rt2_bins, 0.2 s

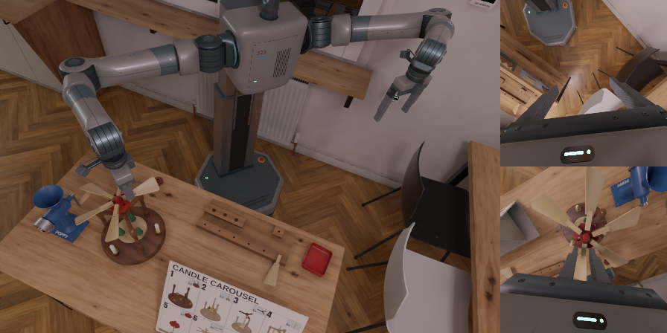R 395 -647 289, 0 0 -100, -99 -17 0, 28. L 500 317 406, 0 0 -100, 0 100 0, 128. Base. Camera 1006 -607 1185, -50 33 -80, 44 89 10

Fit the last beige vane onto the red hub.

0 133 134 143 128 127 131 199 128 128 128 128 128 128 0 128 128 128
